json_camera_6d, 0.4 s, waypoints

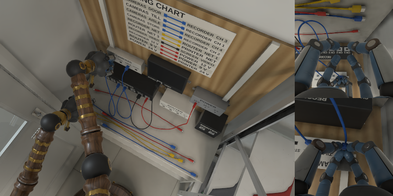R -202 -200 1173, 35 -28 89, -46 -88 -9, 10, tips 0 -19 178, 18 5 178, 1 11 175, -9 -2 175. L -327 24 1200, 33 -30 90, -87 28 41, 34, tips 0 27 179, 27 0 178, 0 -27 179, -26 0 179. Base. Camera 1264, 0 -37 -93
{"right": {"position": [-0.202, -0.200, 1.173], "rotation": [-0.814, 0.383, 0.437, -0.464, -0.881, -0.092], "gripper": 0.010, "thumb": [0.000, -0.019, 0.178], "index": [0.018, 0.005, 0.178], "middle": [0.001, 0.011, 0.175], "ring": [-0.009, -0.002, 0.175]}, "left": {"position": [-0.327, 0.024, 1.200], "rotation": [0.376, 0.912, 0.164, -0.865, 0.282, 0.415], "gripper": 0.034, "thumb": [0.000, 0.027, 0.179], "index": [0.027, 0.000, 0.178], "middle": [0.000, -0.027, 0.179], "ring": [-0.026, 0.000, 0.179]}, "base": [0.000, 0.000, 0.000]}

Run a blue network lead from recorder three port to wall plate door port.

{"right": {"position": [-0.201, -0.203, 1.175], "rotation": [-0.815, 0.383, 0.436, -0.464, -0.881, -0.094], "gripper": 0.000, "thumb": [-0.001, -0.013, 0.175], "index": [0.009, -0.001, 0.174], "middle": [0.000, 0.009, 0.174], "ring": [-0.007, 0.000, 0.174]}, "left": {"position": [-0.327, 0.024, 1.200], "rotation": [0.376, 0.912, 0.163, -0.865, 0.282, 0.415], "gripper": 0.034, "thumb": [0.000, 0.026, 0.179], "index": [0.027, 0.000, 0.179], "middle": [0.000, -0.026, 0.178], "ring": [-0.026, 0.000, 0.179]}, "base": [0.000, 0.000, 0.000]}
